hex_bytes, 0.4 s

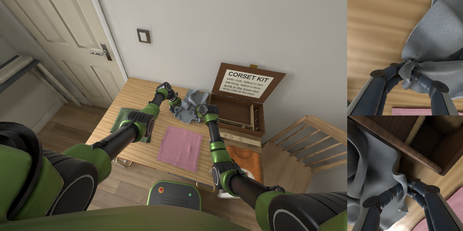R 177 852 495, -1 100 2, 36 3 -93, 0, tips 0 -11 145, 12 4 147, -12 4 147. L 13 850 569, 2 100 -1, 97 -2 -25, 0, tips 0 13 144, 12 -3 146, -12 -3 147. Base. Head 8 58. Camera 1669, 0 85 53, 100 0 0

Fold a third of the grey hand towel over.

7F57E870F80B81D801FFF8008008008008008008008008008087F470982284C78DFFF800800800800800800800800800800800800800800
